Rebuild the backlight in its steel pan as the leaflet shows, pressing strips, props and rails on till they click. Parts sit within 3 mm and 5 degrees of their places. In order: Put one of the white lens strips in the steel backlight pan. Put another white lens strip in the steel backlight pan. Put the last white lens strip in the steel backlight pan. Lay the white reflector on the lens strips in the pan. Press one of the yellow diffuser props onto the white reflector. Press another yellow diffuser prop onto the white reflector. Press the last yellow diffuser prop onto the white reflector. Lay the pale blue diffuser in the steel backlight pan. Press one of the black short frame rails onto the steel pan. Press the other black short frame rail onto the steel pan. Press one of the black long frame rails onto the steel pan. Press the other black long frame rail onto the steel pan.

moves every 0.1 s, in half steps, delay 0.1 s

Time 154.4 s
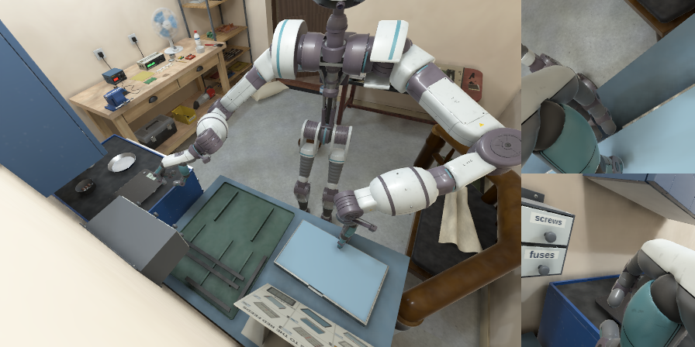C548 R386677406459584464411455496008t524538633i526579636m509554593e424679537 L562734361472589463446454429030t521466653i530416654m505415654e660633376

L495490493
L491490491
L497470496
L504452506
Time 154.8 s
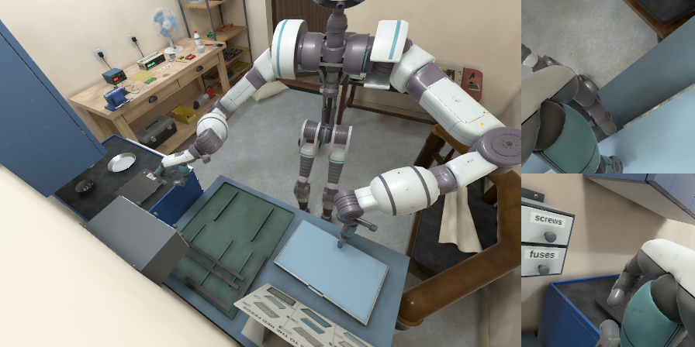C548 R386677405459584464411455496008t524538633i526579636m509554593e424679537 L561731360472589464446454429029t521466653i530417654m505417654e659632376

L505458507
L504484505
hold
L499500497
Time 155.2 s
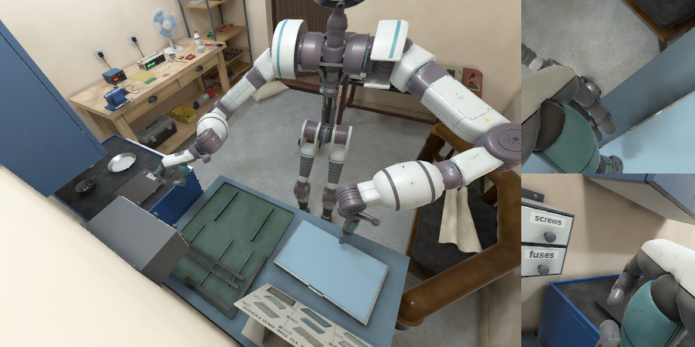C548 R386677406459584464411455496008t524538633i526579636m509554593e424679537 L562726361472589463446454429029t521466653i530417654m505417654e662630376

hold
hold
L500512500
L500526500
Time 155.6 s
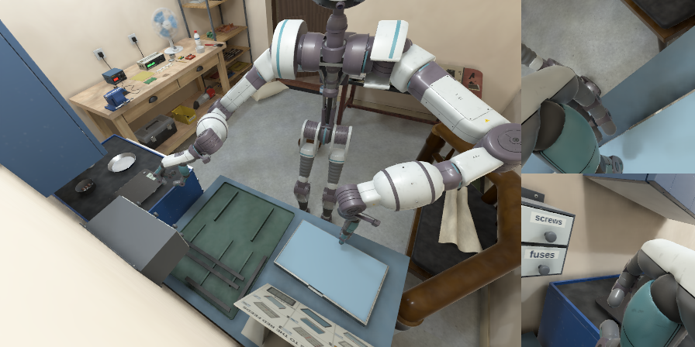C548 R386677406459584464411455496008t524538633i526579636m509554593e424679537 L562727361472589463446454429029t521466653i530417654m505417654e661630376

L500534500
L498530499e492508498
L497520496
L496508494
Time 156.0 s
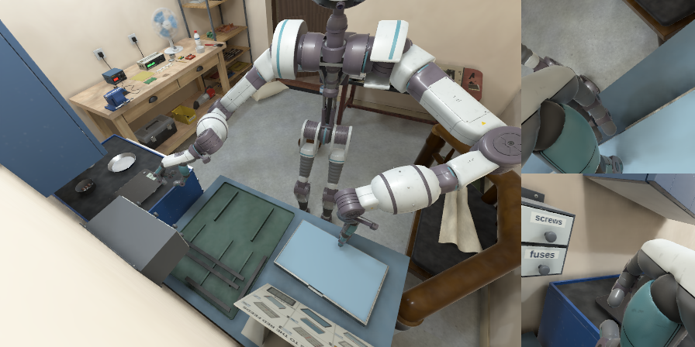C548 R386677405459584464411455496008t524538633i526579636m509554593e424679537 L561732360472589463446454429029t521466653i530417654m505417654e660632376

L496502495
L496500495
hold
L499498497
